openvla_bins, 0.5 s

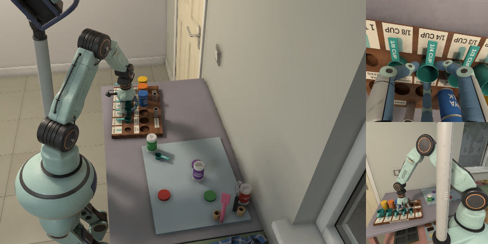R -291 -64 1979, -4 74 67, 28 -64 72, 37, tips 0 -26 146, 24 14 146, -23 14 146. Base. Camera 1344, 4 -74 -67

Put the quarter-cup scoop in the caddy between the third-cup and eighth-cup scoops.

128 128 128 128 128 128 94 128 116 130 139 135 131 117 134 131 128 128 128
